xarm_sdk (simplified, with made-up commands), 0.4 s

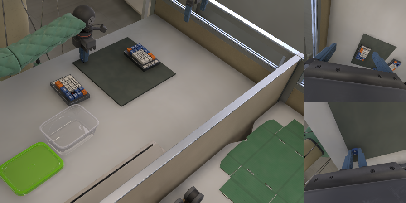R 502 -37 29, 0 0 -100, 98 -21 0, 16. L 820 259 286, 0 0 -100, 0 -100 0, 110. Camera 1389 -927 1088, -35 60 -72, 78 61 13
right.set_servo_cartesian([501.6, -37.0, 28.5, -179.7, -0.1, 78.1])
right.set_gripper_position(121)
left.set_servo_cartesian([820.5, 258.9, 285.7, -180.0, 0.1, 0.0])
left.set_gripper_position(850)

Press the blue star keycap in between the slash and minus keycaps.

right.set_servo_cartesian([520.6, -64.1, 56.6, -180.1, 0.0, 64.7])
right.set_gripper_position(101)
left.set_servo_cartesian([820.8, 258.7, 285.4, -179.9, 0.1, 0.0])
